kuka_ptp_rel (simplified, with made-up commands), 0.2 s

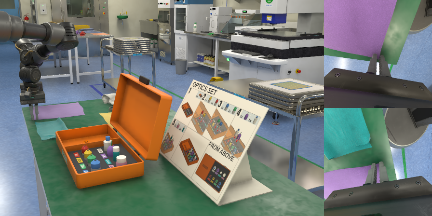R joints 82 -1 -120 108 -64 -16 133, 358 -31 14, 0 0 -100, -90 43 0, 9. L joints 85 22 -121 102 -58 -11 -127, 461 181 14, 0 0 -100, -90 43 0, 9. Torso joints 786. Base. Camera -404 -1617 543, 69 67 -28, 69 -72 0

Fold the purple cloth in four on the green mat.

R: PTP_REL {A1 0.02, A2 0.41, A3 0.04, A4 0.07, A5 0.25, A6 -0.11, A7 -0.46}
R: GRIP(4.1)
L: PTP_REL {A1 -0.02, A2 -0.29, A3 0.11, A4 -0.31, A5 -0.12, A6 0.18, A7 0.23}
L: GRIP(3.7)
